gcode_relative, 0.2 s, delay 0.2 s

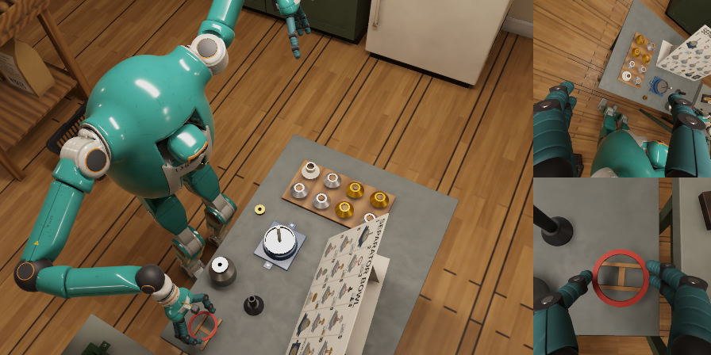R 491 -340 55, 48 7 -87, 26 -96 6, 76, tips 0 -50 145, 12 40 147, -12 45 147. L 280 376 441, 41 -8 -91, 49 -82 29, 126, tips 0 75 145, 12 -74 147, -12 -74 147. Base. Camera 950 -455 1397, -40 37 -84, 76 65 -7

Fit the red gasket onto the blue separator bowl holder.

T1 G91 G1 X-0.4 Y35.4 Z21.3 A0.0 B0.1 C0.7 S60.9
